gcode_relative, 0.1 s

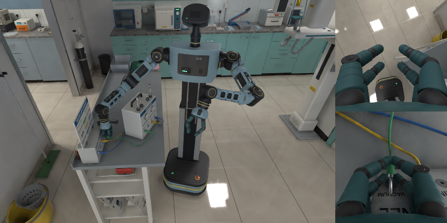R 404 -535 916, 0 2 -100, 97 26 0, 0, tips 19 -5 130, 19 6 131, -19 11 130, -19 -14 131. L 557 68 1200, 53 -24 -81, -17 -97 17, 25, tips 19 21 131, 19 -21 131, -19 -21 131, -19 20 132. Base. Camera 1362 124 1928, -78 -18 -60, -22 97 -1

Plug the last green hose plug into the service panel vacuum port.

T1 G91 G1 X0.6 Y-1.2 Z-0.2 A0.0 B0.0 C0.0 S0.5
T1 M100 (thumb) 0.0 -1.5 0.5
T1 M100 (index) 0.0 1.5 0.8
T1 M100 (middle) 0.0 1.1 0.6
T1 M100 (ring) 0.0 -1.2 0.6
